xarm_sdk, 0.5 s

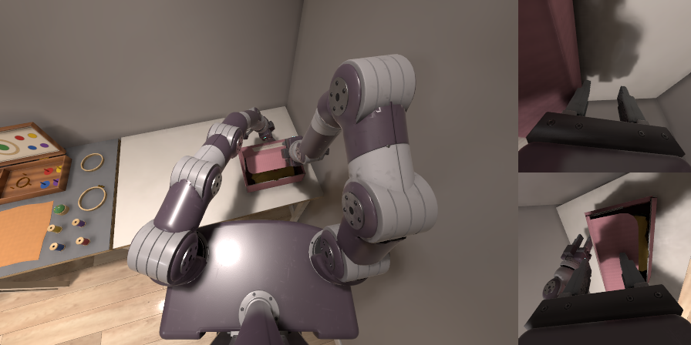R 442 -111 1000, 55 13 -83, -80 -19 -56, 53. L 643 -63 841, 27 -40 -88, 96 22 19, 50. Base. Head 0 62. Camera 7 -1 1647, 47 0 -88, 0 -100 0
right.set_servo_cartesian([442.5, -111.4, 999.5, -145.7, 0.3, -76.6])
right.set_gripper_position(475)
left.set_servo_cartesian([642.9, -62.9, 840.9, 167.6, 26.3, 97.1])
left.set_gripper_position(453)
base.move(0.0, 0.0, 0.0)
head.move(-0.1, 61.9)

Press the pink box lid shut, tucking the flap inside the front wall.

right.set_servo_cartesian([444.2, -110.8, 974.2, -145.8, 0.3, -76.6])
right.set_gripper_position(473)
left.set_servo_cartesian([642.8, -63.0, 840.5, 167.6, 26.3, 97.1])
left.set_gripper_position(456)
